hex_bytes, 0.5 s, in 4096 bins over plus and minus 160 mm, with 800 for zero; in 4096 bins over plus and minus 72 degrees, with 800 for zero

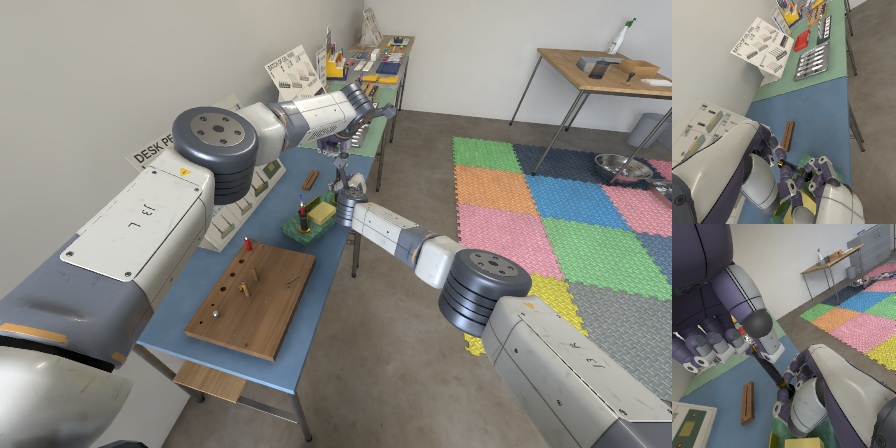R 3 477 681, -57 44 70, 78 0 63, 0, tips 18 35 106, 19 56 108, 7 45 62, -10 43 56, -22 42 51. L 6 409 676, -3 100 1, 37 2 -93, 2, tips 18 -33 106, 18 -56 108, 6 -43 73, -10 -40 65, -21 -39 58. Head 12 44. Camera 1348, 0 69 72, 100 0 0

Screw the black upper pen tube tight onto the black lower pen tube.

8008027FF800800800FFF80080080080080080080080080080080080080080080081D7FA7FE7FD804D02FFF7FD7D47E18098307CF8027FE7D28028027CA8077FF7E2800800
